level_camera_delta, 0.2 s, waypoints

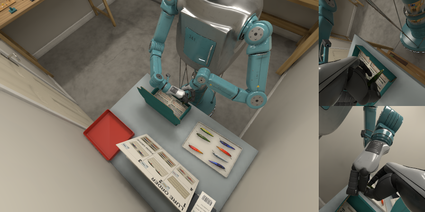R 66 881 413, 41 88 -24, 72 -47 -51, 4, tips 15 32 125, 16 60 126, 6 44 68. L 83 898 425, -2 83 -55, 73 -36 -58, 12, tips 17 -28 106, 17 -66 108, 6 -44 68. Base. Camera 1005, -10 91 40, 99 11 0

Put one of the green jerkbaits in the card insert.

R500500500500500500496t501506499i501494498m500500500 L500500500500500500503t500501500i500498500m500500505
